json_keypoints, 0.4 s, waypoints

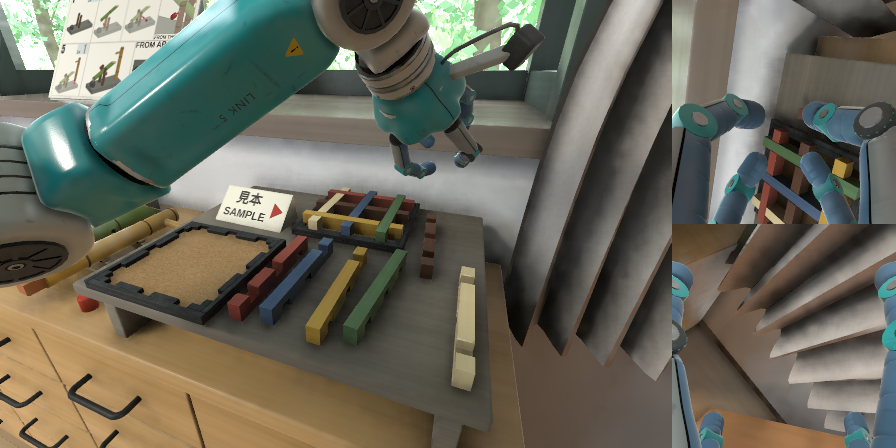R 458 -246 179, 78 18 -59, 20 -98 -4, 126, tips 0 -73 123, 72 0 123, 0 72 123, -72 0 123. L 558 15 231, 68 -35 -64, -62 -75 -24, 36, tips 0 25 123, 24 0 123, 0 -24 123, -24 0 123. Base. Camera 168 26 315, 86 26 -44, 29 -96 0
{"right": {"points": [363.6, -267.2, 250.1, 443.4, -174.0, 181.6, 472.0, -317.1, 175.9], "thumb": [0.0, -72.6, 123.2], "index": [72.4, 0.0, 123.3], "middle": [0.0, 72.4, 123.3], "ring": [-72.4, 0.0, 123.3]}, "left": {"points": [476.6, 57.1, 307.5, 541.4, -6.3, 224.1, 575.6, 35.5, 237.5], "thumb": [0.0, 24.5, 123.1], "index": [24.5, 0.0, 122.8], "middle": [0.0, -24.5, 122.8], "ring": [-24.5, 0.0, 122.8]}, "base": [0.0, 0.0, 0.000]}

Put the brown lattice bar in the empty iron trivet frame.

{"right": {"points": [361.9, -267.2, 250.9, 441.7, -174.0, 182.6, 470.4, -317.2, 177.0], "thumb": [0.0, -72.5, 123.2], "index": [72.3, 0.0, 123.3], "middle": [0.0, 72.3, 123.3], "ring": [-72.3, 0.0, 123.3]}, "left": {"points": [474.7, 57.1, 308.7, 539.6, -6.4, 225.4, 573.9, 35.5, 238.8], "thumb": [0.0, 24.4, 123.4], "index": [24.8, 0.0, 122.9], "middle": [0.0, -24.8, 122.9], "ring": [-24.8, 0.0, 122.9]}, "base": [16.0, -0.2, 0.003]}
